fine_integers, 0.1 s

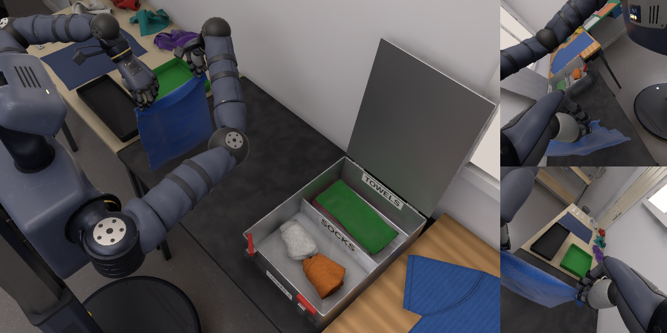R 561 153 1143, 1 0 -100, 11 99 0, 0, tips 15 38 125, 21 52 126, 5 54 126, -12 47 122, -28 49 109. L 366 156 1140, 1 0 -100, -7 100 0, 0, tips 14 -37 126, 21 -52 126, 3 -49 125, -13 -47 121, -28 -49 109. Base. Camera -39 -738 2062, 41 45 -79, 73 -68 -1
56141,15257,114321,1703,31269,-24,39,1529,3750,12545,2135,5217,12615,527,5363,12632,-1244,4720,12177,-2780,4901,10938,36617,15627,114005,-1027,31333,-46,0,1438,-3743,12555,2057,-5238,12618,327,-4945,12519,-1262,-4702,12142,-2784,-4938,10916,0,0,0

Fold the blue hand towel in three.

56997,15241,113836,1721,31362,-44,0,1865,7272,10862,1913,3279,11726,510,4272,12103,-1244,4713,12177,-2772,4898,10938,37439,15657,113689,-1027,31431,-44,0,1884,-7374,10840,1868,-3212,11748,452,-4151,12099,-1244,-4716,12204,-2777,-4935,10916,-296,0,-2
